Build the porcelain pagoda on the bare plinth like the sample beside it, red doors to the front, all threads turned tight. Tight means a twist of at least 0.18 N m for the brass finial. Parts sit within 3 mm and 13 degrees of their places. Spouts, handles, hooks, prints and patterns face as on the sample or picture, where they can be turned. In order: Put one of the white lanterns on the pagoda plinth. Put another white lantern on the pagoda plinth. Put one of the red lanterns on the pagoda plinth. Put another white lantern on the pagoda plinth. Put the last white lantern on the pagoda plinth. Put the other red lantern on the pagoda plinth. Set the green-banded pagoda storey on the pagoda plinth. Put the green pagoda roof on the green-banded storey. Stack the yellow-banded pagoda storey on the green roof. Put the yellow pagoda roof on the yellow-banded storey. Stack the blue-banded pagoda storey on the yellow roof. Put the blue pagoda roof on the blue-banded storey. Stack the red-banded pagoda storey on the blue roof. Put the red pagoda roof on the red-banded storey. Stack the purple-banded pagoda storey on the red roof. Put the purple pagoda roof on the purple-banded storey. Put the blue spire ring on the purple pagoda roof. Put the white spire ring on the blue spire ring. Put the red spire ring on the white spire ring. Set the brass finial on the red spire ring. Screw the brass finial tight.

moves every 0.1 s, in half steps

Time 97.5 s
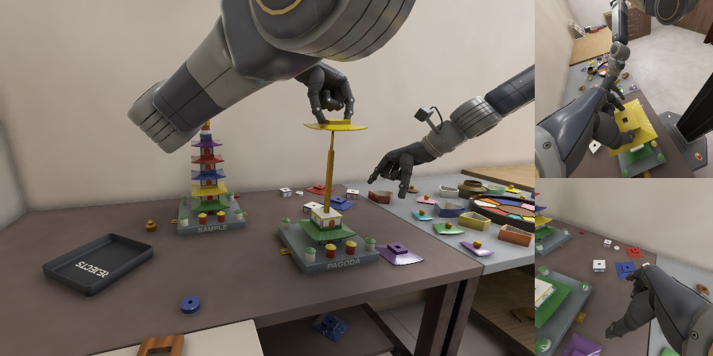C517 R578552410460591488472500596071t515488623i515604624m506544574r490540566l479539560e670462385 L535507386512591459404500472026t514480624i514423625m506455562r489457556l478458551e462506354

L500538498
L498544498e496522481
L498548498
L500554498
L500560498
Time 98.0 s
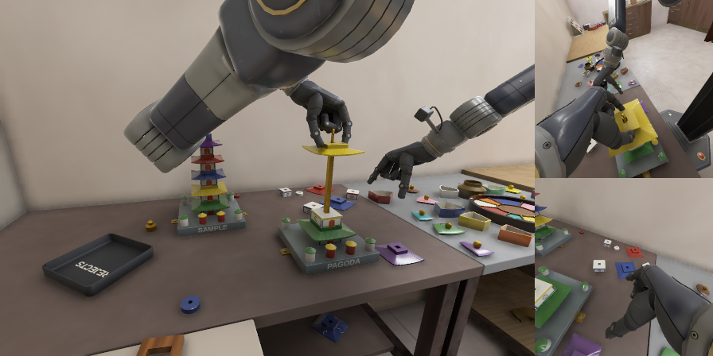C517 R578552410460591488472500596071t515488623i515604624m506544574r490540566l479539560e670462385 L535521386512590459404500472026t514480624i514423625m506455562r489457556l478458551e462513349

L500578498
L500594498
L500598498e510542463
L498592498e510534467
L498574498e511528475
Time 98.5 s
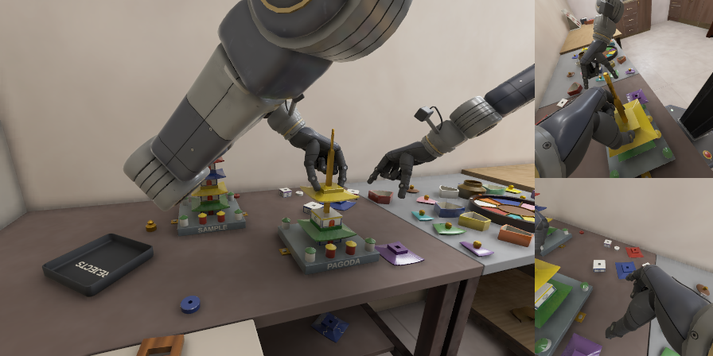C517 R578552410460591488472500596071t515488623i515604624m506544574r490540566l479539560e670462385 L535546386512590459404500472026t514480624i514423625m506455562r489457556l478458551e465525340

L500554498
L500534498
L500522498
hold
L498504498
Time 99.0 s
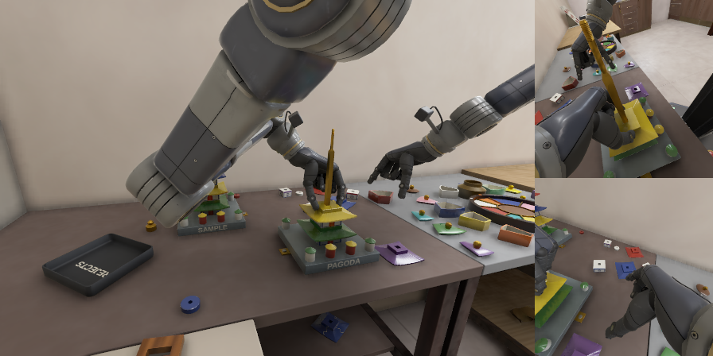C517 R578552410460591488472500596071t515488623i515604624m506544574r490540566l479539560e670462385 L535555386513591459404500472026t515480624i514423625m506455562r489457556l478458551e467529337

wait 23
L500498498500500500500
hold
hold
hold
hold
hold
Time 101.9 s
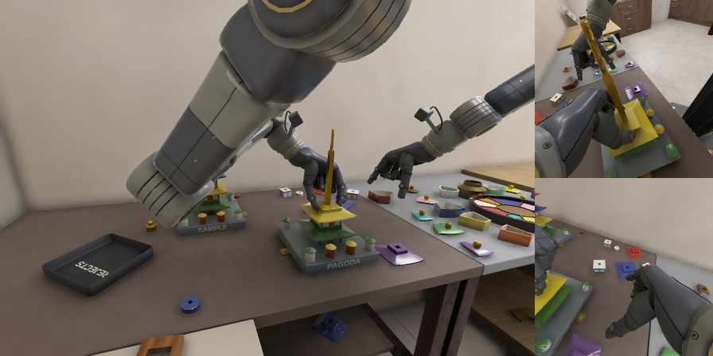C517 R578552410460591488472500596071t515488623i515604624m506544574r490540566l479539560e670462385 L535555386513591459404500472026t515480624i514423625m506455562r489457556l478458551e467529337

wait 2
L500502498t500483496i503517497
L498504498500498502500t500494499i501506499
Lt500501500i500499500
Lt500502500i499498500
L498494502t500503500i499497500
L497482512t500504500i500496500
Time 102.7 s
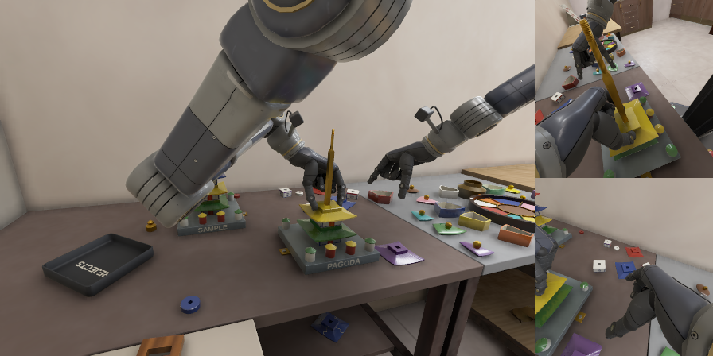C517 R578552410460591488472500596071t515488623i515604624m506544574r490540566l479539560e670462385 L535555386512591459404500471029t515482624i514421625m506455562r489457556l478458551e467529337

L490468533t500509500i500493500m500501505r500502504l501502504
L486464555502498500500t500506500i501497500m500501506l500501503
L488482575502490500500m500499507r500502507l501502506
L492506590502480500500m500500506r500500504l500501503e511472545
L498528594504474500500m500500505r500500504
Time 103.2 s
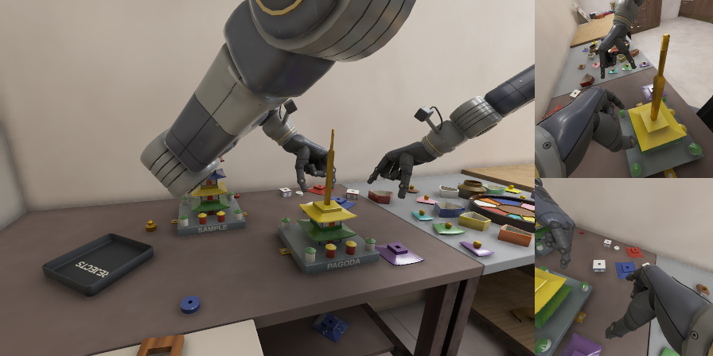C517 R578552410460591488472500596071t515488623i515604624m506544574r490540566l479539560e670462385 L532550404515591461407500464039t515490624i515416625m506455570r490459562l478461556e468521349

L504542593504470500500i500501500m500501504l500500502
L506548589504466502500r500500502l501500502
L507548587506466503500r500500502
L505546581506470503500m500500501l501500502
L505540569506472503500r500501501e525492527
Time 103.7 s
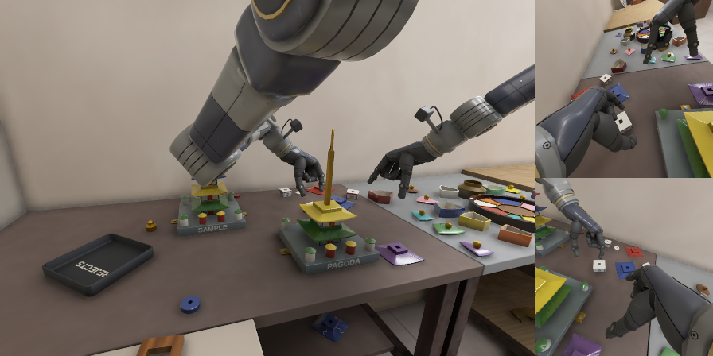C517 R578552410460591488472500596071t515488623i515604624m506544574r490540566l479539560e670462385 L533561427523592468420500440038t515490624i515417625m506456574r490459565l479461558e476520358

L505528549504480502500
L503518528502488500500r500501501
L501508512502494500500
hold
hold
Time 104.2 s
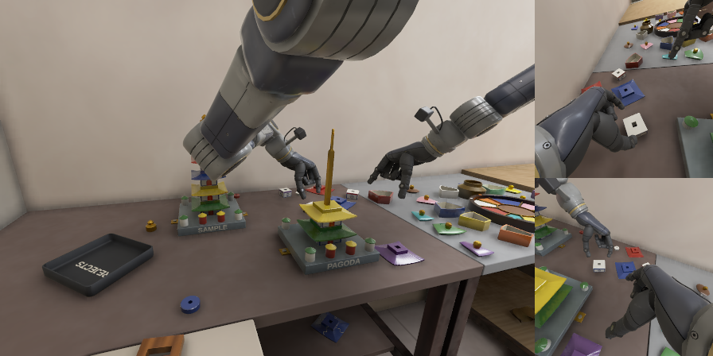C517 R578552410460591488472500596071t515488623i515604624m506544574r490540566l479539560e670462385 L534566437526593473428500430038t515490624i515417625m506456574r490460566l479461559e479519361

hold
hold
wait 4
L501510494
L503524492
L507536491
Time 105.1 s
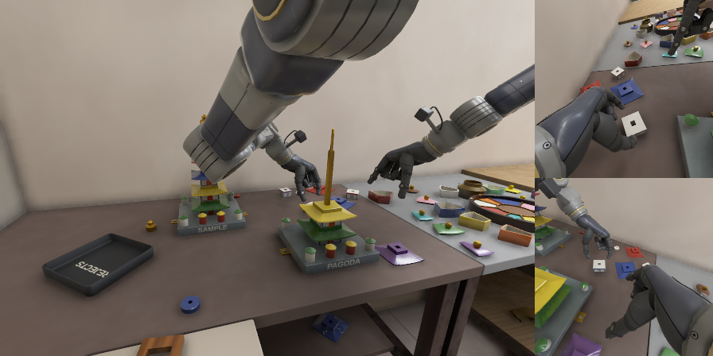C517 R578552410460591488472500596071t515488623i515604624m506544574r490540566l479539560e670462385 L535569437526593473428500430038t515490624i515417625m506456574r490460566l479461559e480520360

L509542489t500496500i500505500
L507538489t500495500
L505528490i500505500
L500514496502500500500t500496500i500505500
Lt500496500i500505500
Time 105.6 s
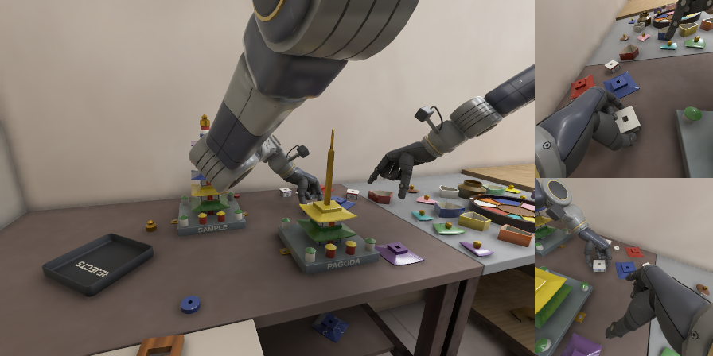C517 R578552410460591488472500596071t515488623i515604624m506544574r490540566l479539560e670462385 L537578435526593473428500431030t515485624i515422625m506456574r490460566l479461559e482524358

Li500505500
Lt500496500i500499500
Li501504500r500500499
Lt501488498i502512498m500500497r500500497l500500498
Lt501481496i502521495l501500497
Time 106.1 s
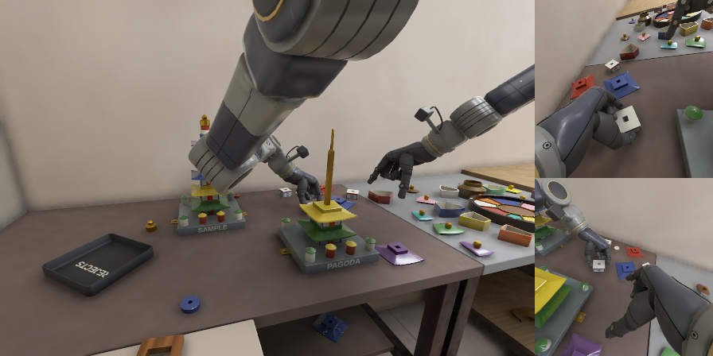C517 R578552410460591488472500596071t515488623i515604624m506544574r490540566l479539560e670462385 L536578435526593473428500430026t515482624i516425625m506456573r490460565l479461558e482524358

Lt501480496i502521495m500500497r500500497
Lt501478495i502522494m500500497r500500497l501499497
Lt502478495i503522495m500500497r500500497
Lm500500497r500500497l500500498
L500494498m500500497r500499497l500500498
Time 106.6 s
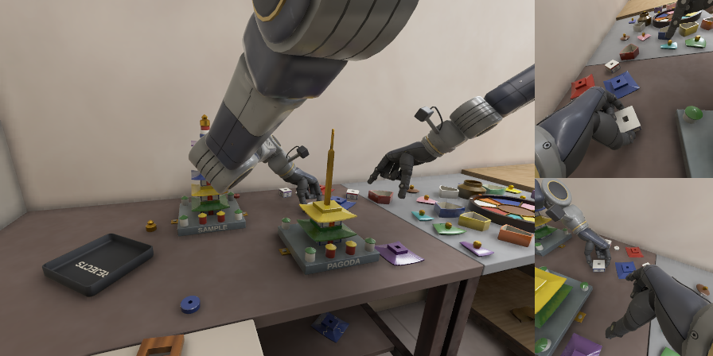C517 R578552410460591488472500596071t515488623i515604624m506544574r490540566l479539560e670462385 L536578435526593473428500430025t515481624i516426625m506456568r490460560l479460555e482524358

L500482496
L498468496500498500500m500500497r500499497l500499498
L498454498500496500500
L498452498500492500500m500500497r500499498l500499498e480488498
L494466495500486500500e477496489
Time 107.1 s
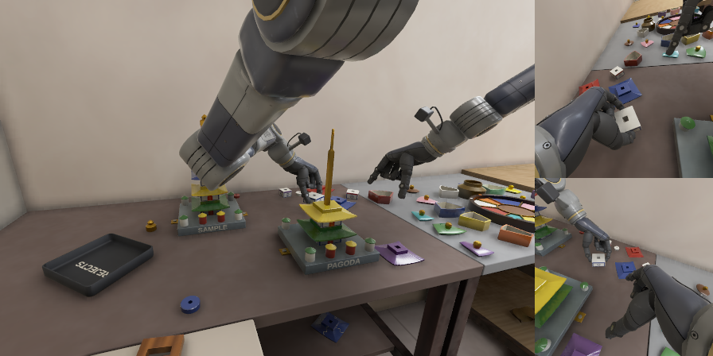C517 R578552410460591488472500596071t515488623i515604624m506544574r490540566l479539560e670462385 L536569435527593475432500427025t515481624i516426625m506456564r490459557l478459552e479522357

L493482493500478498500e480508478
L489492491500470498500m500499499r500499499l500499499
L489496491500466500500
L489498491500464500500
L489498491500464500500
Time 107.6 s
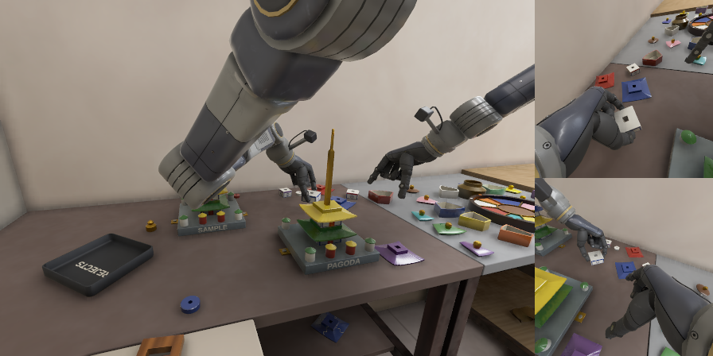C517 R578552410460591488472500596071t515488623i515604624m506544574r490540566l479539560e670462385 L533567433534593484457500410025t515481624i516426625m506455563r490458556l478458551e474527348

L489498489500464500500
L489498489500464498500
L489498491500464498500
L489498491500464500500e501518474
L489498491500464500500e505518476
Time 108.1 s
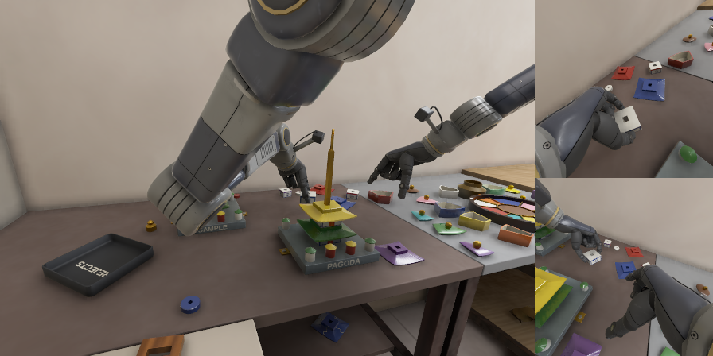C517 R578552410460591488472500596071t515488623i515604624m506544574r490540566l479539560e670462385 L531567432537593497490500400025t515481624i516426625m506455563r490458556l478458551e473533339

L491498491500464500500e513520477
L491498489500464500500t504479495r499499500e519522478
L491500491500466500500e518522480
L491502493500472500500
L493506493500480500500
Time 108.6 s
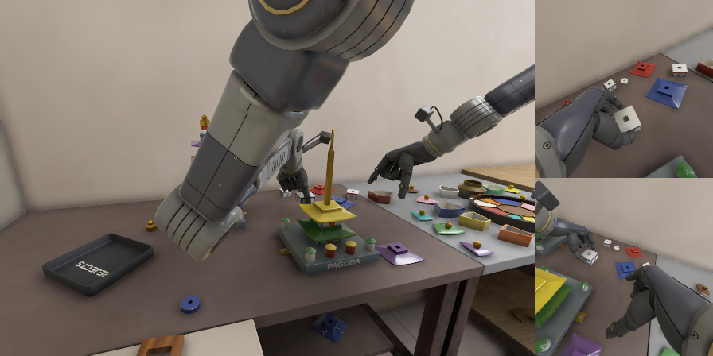C517 R578552410460591488472500596071t515488623i515604624m506544574r490540566l479539560e670462385 L528568430537593508521500402025t517481624i516426625m506455563r489457556l478458551e477539332

L496514496500488500500
L498516496
Lt501479495
L498502498
hold
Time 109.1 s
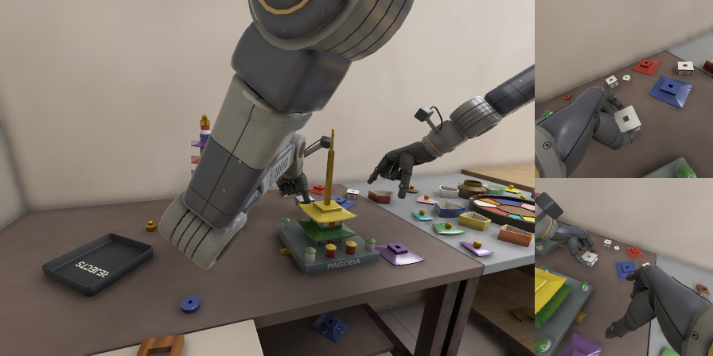C517 R578552410460591488472500596071t515488623i515604624m506544574r490540566l479539560e670462385 L528571430537593509524500403025t517481624i516426625m506455563r489457556l478458551e479541331

L500498498500498500500
hold
hold
hold
hold
L498506498500502500500
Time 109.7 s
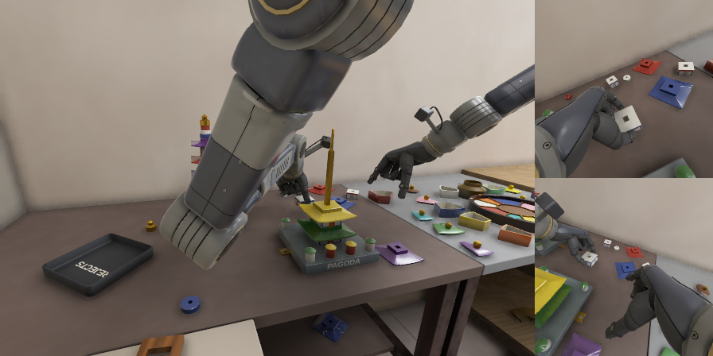C517 R578552410460591488472500596071t515488623i515604624m506544574r490540566l479539560e670462385 L528571430536593509525500403025t517481624i516426625m506455563r489457556l478458551e480541331

L498514498t500479495
L498524498500502500500
L498530498
L500526498
L500516496
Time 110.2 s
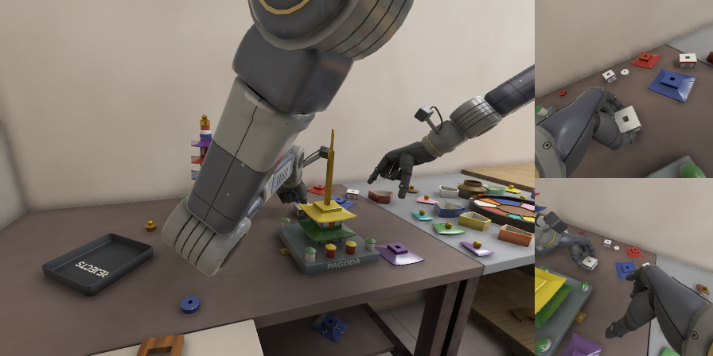C517 R578552410460591488472500596071t515488623i515604624m506544574r490540566l479539560e670462385 L528577430537593509524500403025t515481624i516426625m506455563r489457556l478458551e481542329

L500508498
hold
hold
hold
hold
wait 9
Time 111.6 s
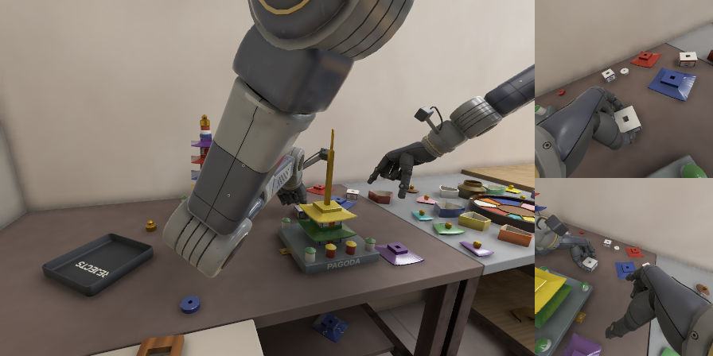C517 R578552410460591488472500596071t515488623i515604624m506544574r490540566l479539560e670462385 L528578430537593509523500403025t515481624i516426625m506455563r489457556l478458551e481542329

Re504506498
Re515522490
Re524540481
Re525548477
Re523552474
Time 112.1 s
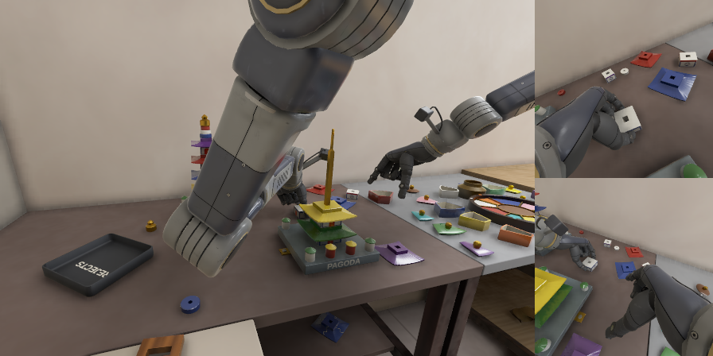C517 R578552410460591488472500596071t515488623i515604624m506544574r490540566l479539560e675470381 L528578430537593509523500403025t515481624i516426625m506455563r489457556l478458551e481542329

Re523558470
Re521556470
hold
hold
hold
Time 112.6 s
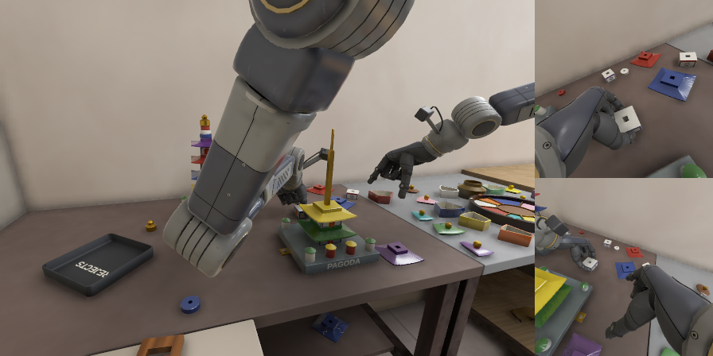C517 R578552410460591488471500596071t515488623i515604624m506544574r490540566l479539560e679480375 L528578430536593509523500403025t515481624i516426625m506455563r489457556l478458551e481542329

hold
hold
hold
Lt503480496i502521495
Lt501490498i500510498
L498498498500498500500t500501500i500499500
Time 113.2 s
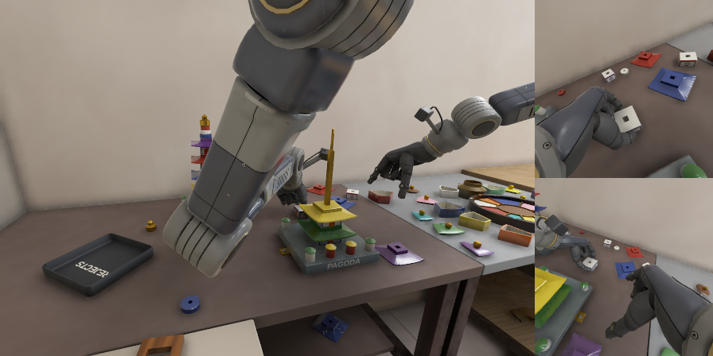C517 R578552410460591488471500596071t515488623i515604624m506544574r490540566l479539560e679480376 L528578430536593509524500403026t516482624i515426625m506455563r489457556l478458551e481542329

Lt499502500i500498500
R498500498t500510502i500496501 L500496498t500502500i501497500
R492502501t500518502i500488501 L500488498t500503500i501497500
R481506508i500488500 L498476498t500507500i500493500m500501503r500501502l501501502e489492509
R462510516500502500500t500512500i500492499 L496456498t500506500m500501507r501503504l500501503e482486514
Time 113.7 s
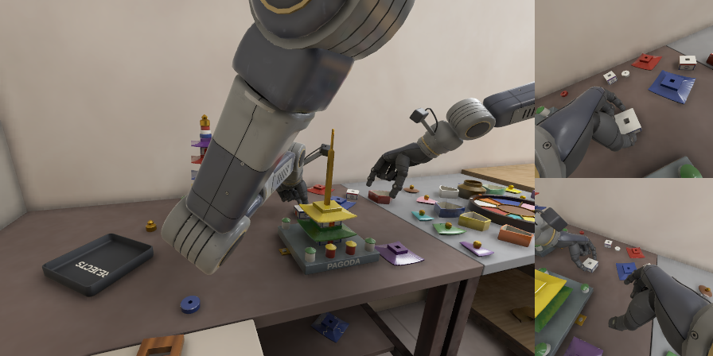C517 R575553412460591488472500596048t515504625i515591626m506544574r490540566l479539560e677482378 L528575430536593509524500403035t515487624i516419625m506456564r490458557l478458552e481542329

R445516522t500504499i500492499 L492438499m500502508r500502506l501502506
R430520531500502500500t500505500i500494500 L474430503t500501500m500501507r500501504l500501504
R420524535500502500500t500502500i500498500 L453428505m500500505
R415524537t500509500i500494500m500500499r500500499l500500499 L439428507r500500502l500500502
R415524537502504500500t500502500i500498500m500500501r500500501l501500500 L431430508e458466514
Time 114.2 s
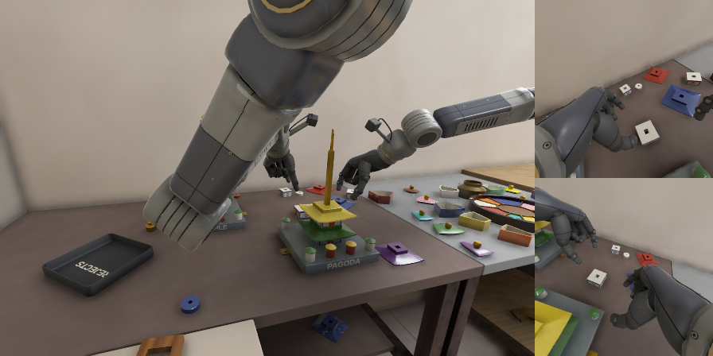C517 R556559420460591488473501596039t515510624i515585625m506544574r490540566l479539560e661495394 L519557431536593509524500403038t515490624i515417625m506457573r490459562l478460556e474536333

R418524535t500506500i500492500m500500499r500500499l500500499 L429430508r500500502e456462513
R420524535t500497500i500501500m500500501r500500501l501500500 L429430508r500500502l501500501e460460514
R428520532500502500500 L431432508r500500502
R441516526t500497500e435514525 L431434508r500500502l500500501
R460512518e454508515 L439438507l500501501
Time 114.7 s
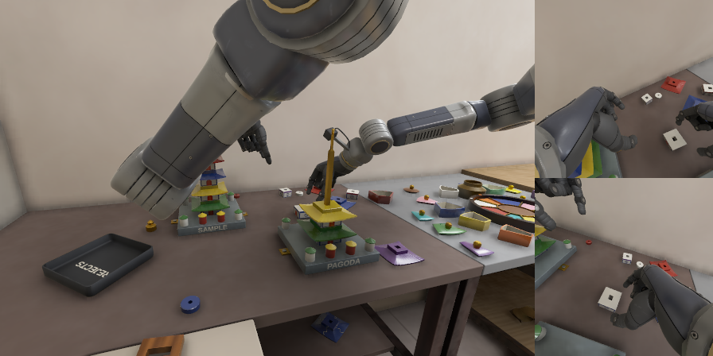C517 R535566429460591489475501597038t515511624i515583625m506544575r490540566l479539559e640502404 L499539434537593509524500403038t515490624i515417625m506457574r490460565l479460558e463526336

R477506510502502502500e473506507 L449446506
R490500503 L465462504
R498498500 L480478502
L492490501
hold
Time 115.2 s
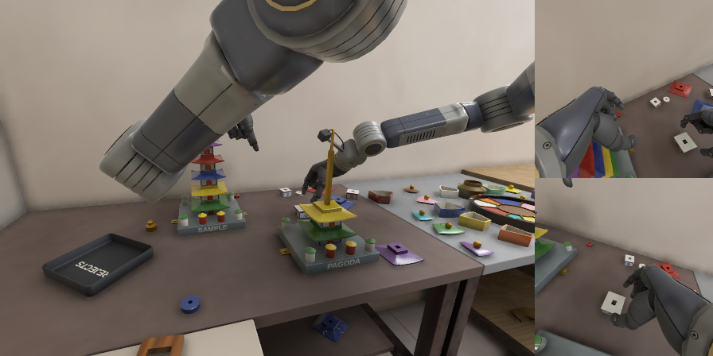C517 R532567431459591490476500597038t515511624i515583625m506544575r490540566l479539559e636503405 L490530435537593509524500403038t515490624i515417625m506457574r490460566l478461559e459520338

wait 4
L504498496
hold
L502500498
hold
hold
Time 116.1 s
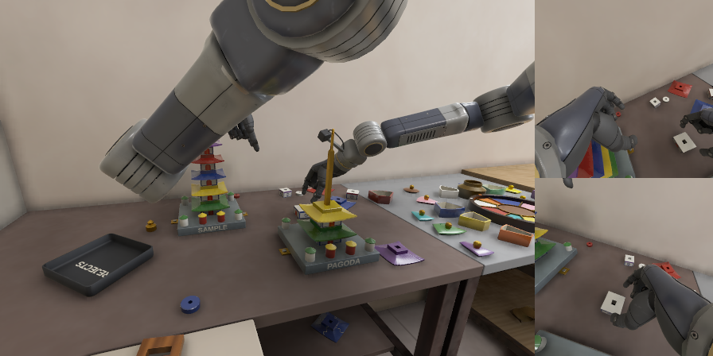C517 R532567431459591490476500597038t515511624i515583625m506544575r490540566l479539559e636503405 L490530435537593509524500403038t515490624i515417625m506457574r490460566l478461559e459520338

R498512498
R494524495
R490536495
R487542494t500505500i500495500
R489540495
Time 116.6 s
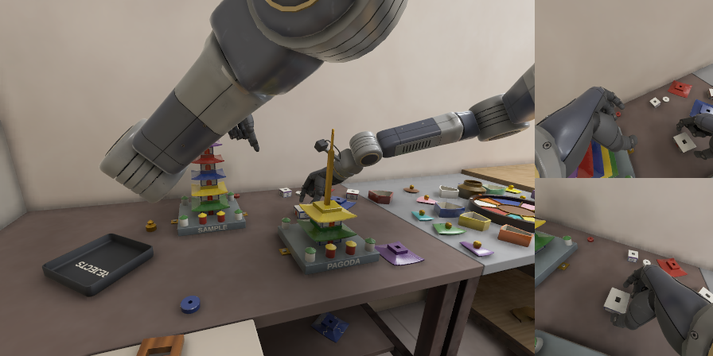C517 R530574430459591490476500597037t515511624i515583625m506544575r490540566l479539559e634508403 L490530435537593509524500403038t515490624i515417625m506457574r490460566l478461559e459520338

R492528495t500505500i500495500e484512498
R498514498t500504500i500495500e490502503
Rt500504500i500495500e496500502
Ri500495500
Rt500499500i500501500
